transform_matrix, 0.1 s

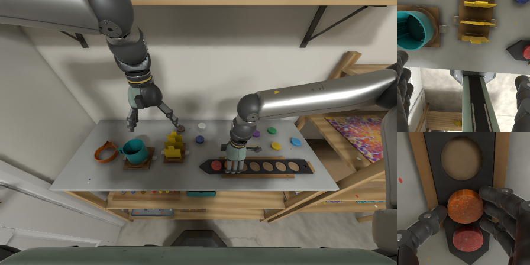R 437 -142 35, -1 0 -100, -100 0 1, 47, tips 0 -31 145, 23 27 146, 0 34 147, -23 27 146. L 462 151 255, 0 0 -100, 0 -100 0, 126, tips 0 76 145, 23 -74 147, 0 -74 147, -23 -74 147. Base. Camera 135 0 568, 68 0 -74, 0 -100 0
right matrix: 0.004 -1.000 -0.005 0.437 -1.000 -0.004 0.003 -0.142 -0.003 0.005 -1.000 0.035; gripper: 0.047; thumb: 0.000 -0.031 0.145; index: 0.023 0.027 0.146; middle: 0.000 0.034 0.147; ring: -0.023 0.027 0.146
left matrix: 1.000 0.000 -0.002 0.462 0.000 -1.000 0.000 0.151 -0.002 0.000 -1.000 0.255; gripper: 0.126; thumb: 0.000 0.076 0.145; index: 0.023 -0.074 0.147; middle: 0.000 -0.074 0.147; ring: -0.023 -0.074 0.147
base: 0.000 0.000 0.000

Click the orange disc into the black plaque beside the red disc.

right matrix: 0.004 -1.000 -0.005 0.441 -1.000 -0.004 0.003 -0.142 -0.003 0.005 -1.000 0.044; gripper: 0.058; thumb: 0.000 -0.038 0.145; index: 0.023 0.034 0.146; middle: 0.000 0.040 0.147; ring: -0.023 0.035 0.146
left matrix: 1.000 0.000 -0.002 0.462 0.000 -1.000 0.000 0.151 -0.002 0.000 -1.000 0.256
